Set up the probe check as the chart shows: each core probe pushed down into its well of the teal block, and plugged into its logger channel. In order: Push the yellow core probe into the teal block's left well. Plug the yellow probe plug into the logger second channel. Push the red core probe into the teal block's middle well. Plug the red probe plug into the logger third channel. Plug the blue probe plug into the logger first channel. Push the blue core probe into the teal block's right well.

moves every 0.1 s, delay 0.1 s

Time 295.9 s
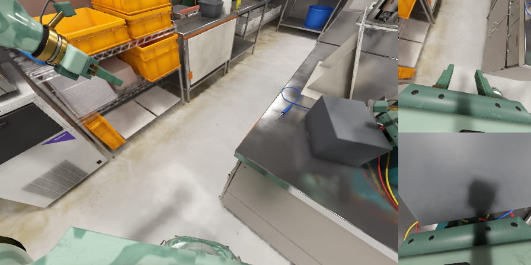C552 R629597306500600500529500596013e631534234 L433560344537581546577500436050e364537268

R500499500500500500500
hold
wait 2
R500499499500500500513
hold
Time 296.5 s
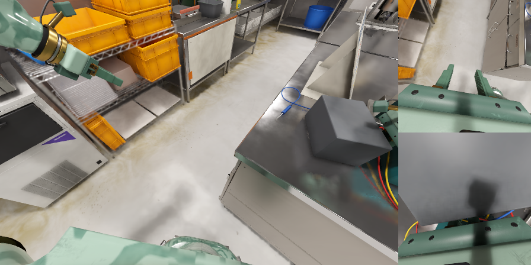C552 R629597306500600500529500596013e631534234 L433560344537581545577500436050e364536268

hold
R500500500
R500499500
R498493501501500501500
R496486502
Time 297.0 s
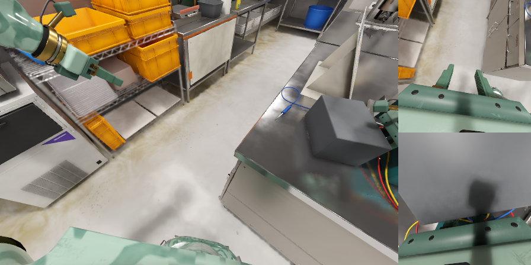C552 R629597306499600500529500596026e631534234 L433560344537581545577500436050e364536268

R497477501
R499468500500500501500
R498458499500500502500
R495452500501500505500
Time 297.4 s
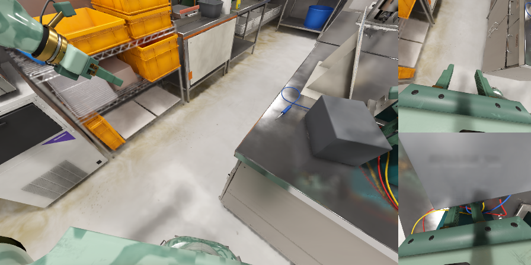C552 R628585307498600501529500596026e631531234 L433560344537581545577500436050e364536268

R487449502503500511500
R479449504505500517500
R470451506506500522500
R462453507507499525500
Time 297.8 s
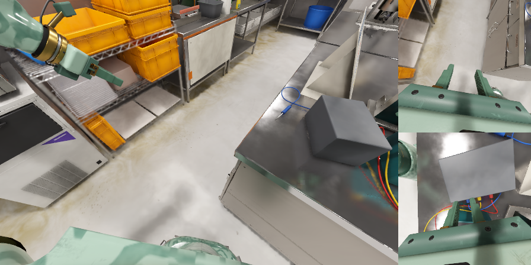C552 R621562309478597507529500596026e630526234 L433560344537581546577500436050e364536268

R456457508507499523500
R452463508506500520500
R451473508504500515500
R454483508502500509500
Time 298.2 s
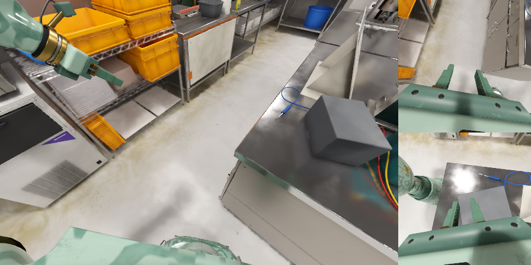C552 R602545312449584515529500596026e630525236 L433560344537581545577500436050e364536268

R464493506501500505500e499498505
R476499504501500503500
R488500502
hold
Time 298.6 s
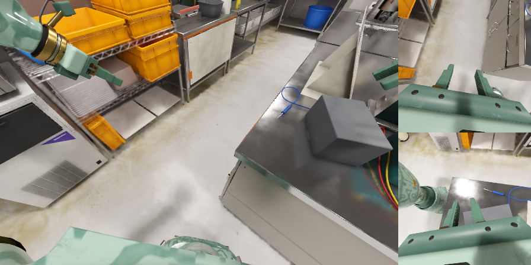C552 R588541314444581517528500596026e629524238 L433560344537581545577500436050e364536268

hold
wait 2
R500500500
R499501500
hold
